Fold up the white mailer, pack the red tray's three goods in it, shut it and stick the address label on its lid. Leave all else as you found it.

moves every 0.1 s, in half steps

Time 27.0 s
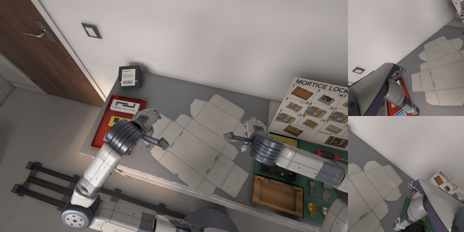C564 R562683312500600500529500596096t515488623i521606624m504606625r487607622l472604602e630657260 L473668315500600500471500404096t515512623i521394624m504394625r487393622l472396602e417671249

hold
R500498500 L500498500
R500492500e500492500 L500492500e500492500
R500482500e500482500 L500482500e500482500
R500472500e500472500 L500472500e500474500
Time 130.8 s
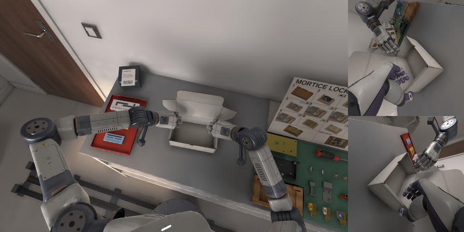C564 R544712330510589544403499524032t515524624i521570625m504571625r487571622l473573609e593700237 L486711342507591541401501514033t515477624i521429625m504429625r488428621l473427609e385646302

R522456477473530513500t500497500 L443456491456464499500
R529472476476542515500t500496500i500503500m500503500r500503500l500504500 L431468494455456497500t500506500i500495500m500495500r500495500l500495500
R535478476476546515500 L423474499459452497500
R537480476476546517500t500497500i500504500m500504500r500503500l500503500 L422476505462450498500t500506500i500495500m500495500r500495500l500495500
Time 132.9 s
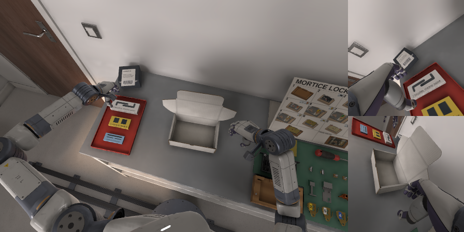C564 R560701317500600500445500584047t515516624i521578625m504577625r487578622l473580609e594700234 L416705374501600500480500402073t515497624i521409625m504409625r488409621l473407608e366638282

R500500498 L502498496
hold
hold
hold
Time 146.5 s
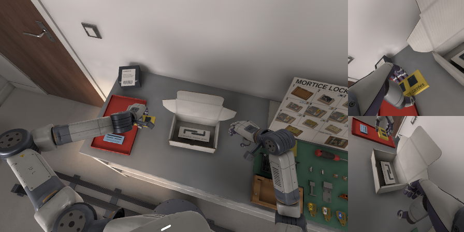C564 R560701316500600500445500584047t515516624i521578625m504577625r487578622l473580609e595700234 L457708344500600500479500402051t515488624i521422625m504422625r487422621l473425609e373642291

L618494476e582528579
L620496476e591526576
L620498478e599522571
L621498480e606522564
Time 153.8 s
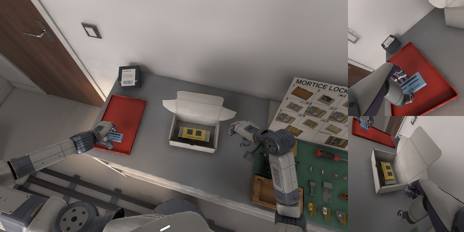C564 R560701316500600500445500584047t515516624i521578625m504577625r487578622l473580609e595700234 L414722331500600500478500403037t516481625i521429626m504429625r487429622l473432609e355633258

L544428529
L537444524
L519474510
L502494502
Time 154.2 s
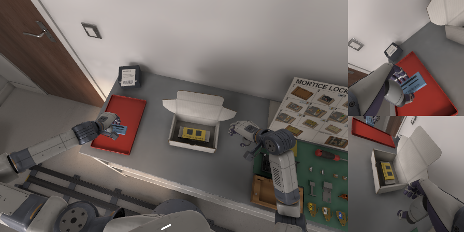C564 R560701317500600500445500584047t515516624i521578625m504577625r487578622l473580609e594700234 L421711336500600500478500403037t516481625i521429626m504428625r488429622l473432609e356634260

hold
hold
hold
L552496510500498500500
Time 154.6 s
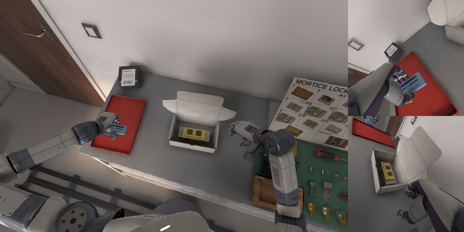C564 R560701316500600500445500584047t515516624i521578625m504577625r487578622l473580609e595700234 L421711336500600500478500403037t516481625i521429626m504428625r488429622l473432609e356634260

L601492519e532526589
L625492522e549528611
L622490524
L619492518500498500500
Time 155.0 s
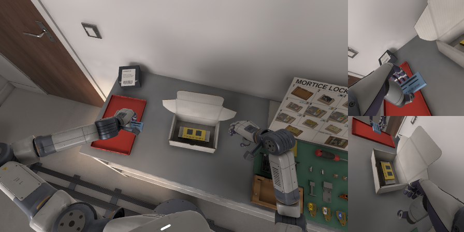C564 R560701317500600500445500584047t515516624i521578625m504577625r487578622l473580609e594700234 L444709340500600500479500402037t516481625i521429626m504428625r488429622l473432609e365640281

L618492513500498500500
L619494502
L622494496e592524586
L621498488e600518579
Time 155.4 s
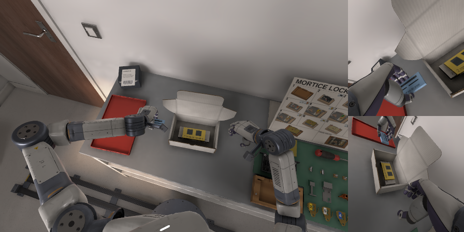C564 R560701316500600500445500584047t515516624i521578625m504577625r487578622l473580609e595700234 L470708341500600500479500402037t516481625i521429626m504428625r488429622l473432609e384646301

L621498482
L618500478
L620500478e617522551
L619500480e617518541
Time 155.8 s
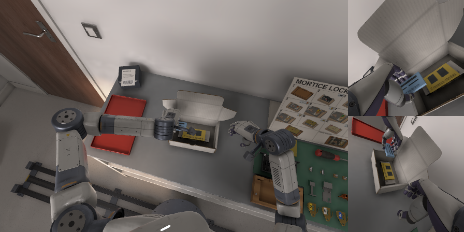C564 R560701316500600500445500584047t515516624i521578625m504577625r487578622l473580609e594700234 L496708337500600500480500402037t516481625i521429626m504428625r488429622l473432609e408651314

L613502481e614518529
L587524484e588524514
L553548490e555528502
L522566495e525534493
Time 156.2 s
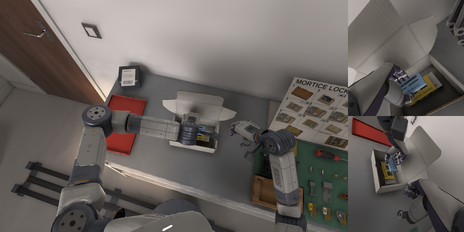C564 R560701316500600500445500584047t515516624i521578625m504577625r487578622l473580609e595700234 L515713334500600500479500402037t516481625i521429626m504428625r488429622l473432609e427656318

L504570500e509536489
L498554500e501528490
L500536500t499490498i500506498m501503499r500502499e501518494
L500516500t500497500i500502500m500501500r500501500
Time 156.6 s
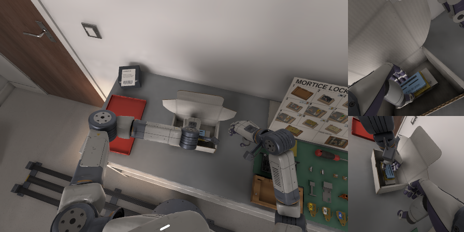C564 R560701316500600500445500584047t515516624i521578625m504577625r487578622l473580609e594700234 L516725334500600500479500402037t516481625i521429626m504429625r488429622l473432609e428662316

Lt500501500i500499500m500499500r500499500l500499500
L498506498t500503500i500496500m500496500r500496500l500496500
Lt500505500i500495500m500494500r500494500l500494500
Lt500506500i500492500m500490501r500491500l500489500
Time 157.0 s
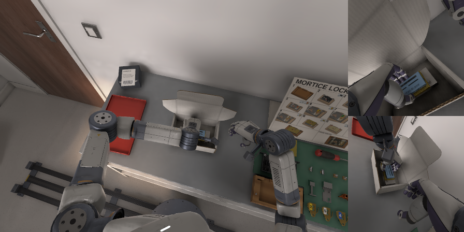C564 R560701316500600500445500584047t515516624i521578625m504577625r487578622l473580609e594700234 L516725334500600500479500402043t516484625i521425626m504427624r488425622l473428609e428662316

Lt500506500i500494500m500490501r500494500l500490500
Lt500502500i500497500m500490502l500493500
L500496502t500499500m500497500
L496466500t500498500m500502500
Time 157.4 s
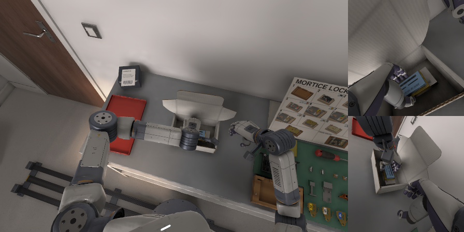C564 R560701316500600500445500584047t515516624i521578625m504577625r487578622l473580609e594700234 L516725334500600500479500402055t515488625i521420626m504417626r488419622l473418610e428662316

R502498502500504502500t500502500r500498500l500499500 L490434499
R516492516500520516500t501507499i500497500m500499500 L469418495502500498500e463458508
R532488531499536530500t500503500i500496500m500497500r500497500l499497500 L447418494505500493500e434456502
R539486538498546538500t501510499i500495500 L413440498508500485500e389468481
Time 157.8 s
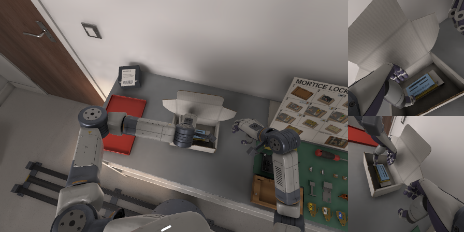C564 R563699320488599501458495590040t515520624i521575625m504576625r487576622l473579609e593701234 L510709333503600502480503402052t515487625i521420626m504420625r488419622l473418609e420654317

R539484540498548538500t500501500m500496500r500496500l500497500 L387468499512502479500t500499500i500501500m500501500e354482452
R530478547498542536500t500508499i500495500l500497500 L378482504517502476500e343486430
R521474558500534534500t499499500i500497500m500496500r500496500l500496500 L381482514521504475500r500502500l500502500
R507468574501522530500t500507499i500496499m500498500 L400478538526504477500t500495499i500503499m500502499
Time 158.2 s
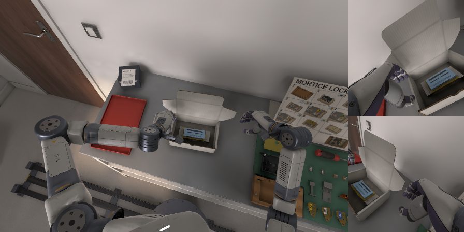C564 R569695331462592507490488599030t515526623i521570625m504572625r487572622l472574609e587703238 L485703335520597515480519404051t516486625i521420626m504420625r488420622l473418609e388651303

R497466579501514526500t500498501i499500500m500498500 L414474560531504476500t499496500i500504500m500503500r500504500l500503500
R496478555500506516500t501507499i500495500m500498500 L418468578539504475500t500496500i500502500m500501500
R498492518t500496501i500501501m500499500 L426468575540504477500t500499500i500501500m500502500
L457478543525504487500
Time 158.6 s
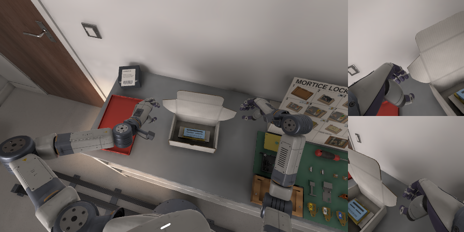C564 R568690342451587509497488599024t516529623i521567625m504569625r487571622l472573609e585700248 L469696350536585538482546413044t515482624i521424625m504423625r488423622l473421609e370648285

L485492514
R502502500
hold
hold
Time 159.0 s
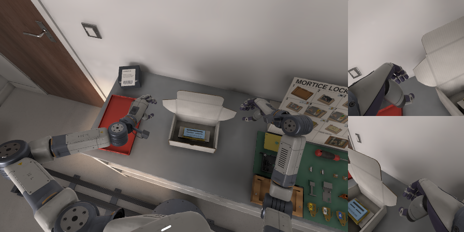C564 R568690341451587510497487599030t515524624i521570626m504570625r487571622l472573609e585700248 L467695352538583541482550415043t515482624i521424625m504424625r488424622l473421609e368647283

hold
R498498498 L498498498
hold
hold
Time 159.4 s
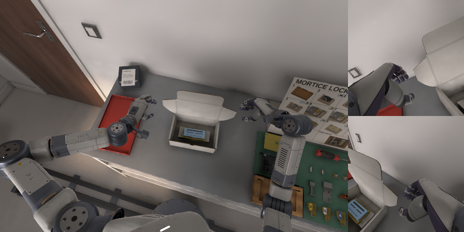C564 R568690341451587510497487599030t515524624i521570626m504570625r487571622l472573609e585700248 L467695352538583541482550415043t515482624i521424625m504424625r488424622l473421609e368647283

L500500500
hold
hold
R469504508t500503499i500497499r500498500l500498500
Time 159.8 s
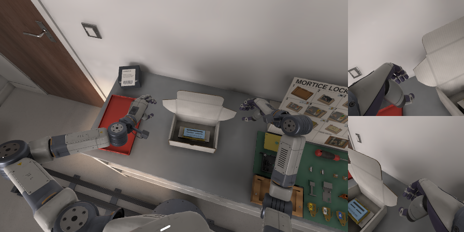C564 R567690341451587510498487599030t515524624i521570626m504570625r487571622l472573609e585700248 L467695352538583541482550415043t515482624i521424625m504424625r488424622l473421609e368647283

R440508517t500510498i500494499m500498500r500496500l500495500
R430510520t500505499i500497499m500499500r500496500l500496500e460512517
R438508517t501514496i500493498m500496499r500495500l500495500
R449506512t500499501i500498500m500496500
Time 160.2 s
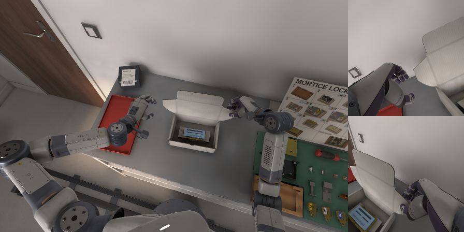C564 R553692345451587510497488599014t516535622i521563624m504567625r487565622l472567609e578702251 L466695352538583541482550415043t515482624i521424625m504424625r488424622l473421609e368647283

R461504509t499498502i500499501m500496500r500496500l500496500
R465506508t499496503i500500502m500496501r500497500
R467506508t500501501i500498501m500496501r500495500l500494500e494502501 L503500506e503494508
R476504505t500504500i500495500m500495500r500495500l500494500e502500498 L515502539e519500526
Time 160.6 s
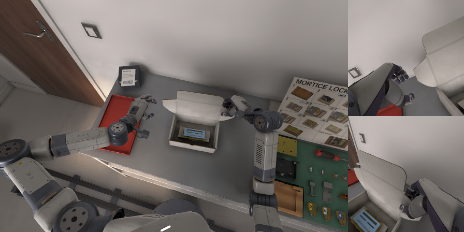C564 R546693347451587510497487599014t515532625i521562626m504562626r487560622l472562610e574703252 L467695353538583541482550415043t515482624i521424625m504424625r488424622l473421609e368647284

Rt500505500i500494500m500494500r500494500l500494500e504500498 L528502571e536508546
Rt500505500i500494500m500494500r500494500l500494500 L536504588e544512553
Rt500505500i500494500m500495500r500494500l500494500 L536504586e548510553
Rt500505500i500493500m500494500r500495500 L536500552e539508540
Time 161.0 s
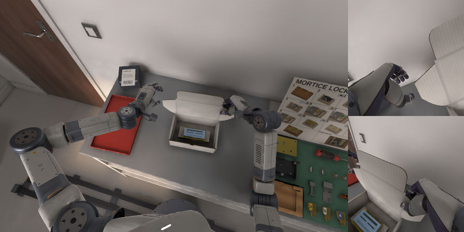C564 R545693347451587510497488599003t515537625i521556626m504555626r487554622l472555610e575703252 L474696369538583541482550415043t515482624i521424625m504424625r488424622l473421609e377649294

Rt500504499i500496499m500499499r500495500l500496500 L536500514e529508527
Rt502518492i499490495m501496497 L525498489
Rt504531484i498483491m501494496 L514498478t500501500m500499500r500499500
Rt505536480i498479489m501492496 L507498473
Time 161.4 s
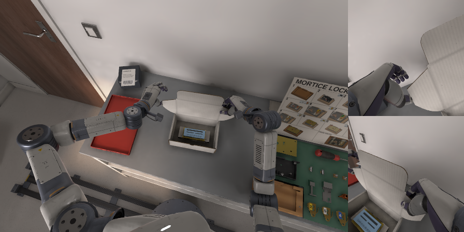C564 R545693347451587510497488599000t515542623i518555625m504552624r487549622l472551610e575703252 L479696369538583541482550415043t514482624i521424625m504423625r488423622l473421609e381650298

Rt504533482i500478489 L506498467t501503500i500498500m500498500r500498500l500498500
Ri501477489m500491496l500499500 L512498460
L517498456500502498500t503505500i500497500m500497500r500497500l500497500
L525498457493506495500t505505501
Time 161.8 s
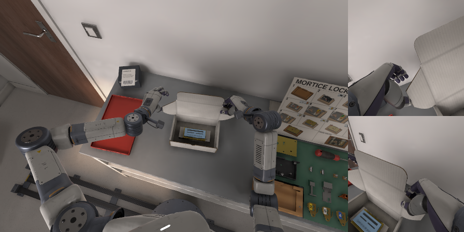C564 R546693347452587510498488599000t516541623i521555626m504551624r487549622l472550610e575703252 L481695361539583540482550415050t510487624i521421625m504421625r488421622l473418610e380651296

Rm501492496 L534500462485510490500t507503501i500499500m500499500r500499500l500499500
L539504473474514481500t508500501e505488509
L540508483463518474500t506495500i500502500m500503500r500502500l500502500
L535510490461520472500t502490500i500505500m500502500
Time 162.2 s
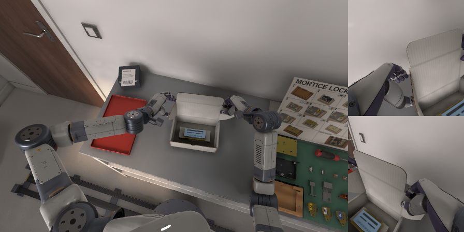C564 R546693347451587510498488599000t516541623i521555626m504551624r487549622l472550610e575703252 L490697355554582517477534409051t514488624i521422625m504422625r488421622l473419610e381649297

L532510494462518470500t502478497i499511499m500505499r500504500l500505500
L530510499464514470500t504467492i499517497m500509498
L526508501469510473500t504467490i499518496m500511498r500505500l500505500
L523506505475508479500t504479493i500512497m500510498
